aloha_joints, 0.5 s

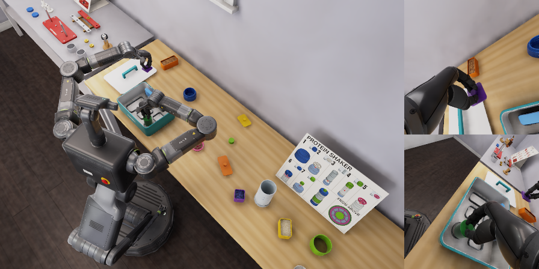R joints 104 35 -89 119 -86 60 -159, 366 -2 98, -13 -5 -99, 38 92 -10, 9, tips 15 33 124, 24 56 125, 6 58 125, -10 43 56, -22 42 51. L joints 110 32 -95 74 81 -64 32, 656 159 158, 1 1 -100, -97 22 -1, 10, tips 15 -33 124, 24 -57 126, 6 -58 126, -10 -42 56, -22 -42 51. Torso joints 231. Base. Camera -384 -690 1435, 49 22 -84, 42 -91 0
[1.925, 0.562, -1.656, 1.296, 1.416, -1.120, 0.567, 0.10, 0.015, -0.033, 0.124, 0.024, -0.057, 0.126, 0.006, -0.058, 0.126, -0.010, -0.042, 0.056, -0.022, -0.042, 0.051, 1.814, 0.606, -1.546, 2.083, -1.506, 1.055, -2.783, 0.10, 0.015, 0.033, 0.124, 0.024, 0.056, 0.125, 0.006, 0.058, 0.125, -0.010, 0.043, 0.056, -0.022, 0.042, 0.051, 0.231, 0.000, 0.000, 0.000]

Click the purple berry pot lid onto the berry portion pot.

[1.925, 0.562, -1.656, 1.297, 1.416, -1.120, 0.567, 0.00, 0.016, -0.044, 0.121, 0.023, -0.051, 0.124, 0.006, -0.052, 0.123, -0.011, -0.042, 0.057, -0.021, -0.042, 0.051, 1.788, 0.590, -1.562, 2.061, -1.525, 1.044, -2.793, 0.00, 0.017, 0.045, 0.121, 0.022, 0.049, 0.123, 0.005, 0.053, 0.123, -0.011, 0.042, 0.056, -0.021, 0.041, 0.052, 0.231, 0.000, 0.000, 0.000]
